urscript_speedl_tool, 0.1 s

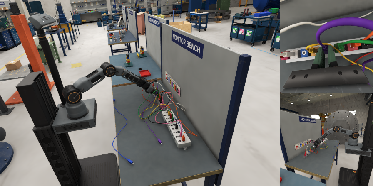R 83 788 1394, 70 70 13, 18 1 -98, 13. Base. Camera 853, -4 49 87, 100 8 0

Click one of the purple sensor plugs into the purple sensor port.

speedl(in_tool([-0.007, 0.002, 0.007, 0.00, 0.00, 0.00]), a=5)
rq_move(255)
set_base([0.000, 0.000, 0.00])
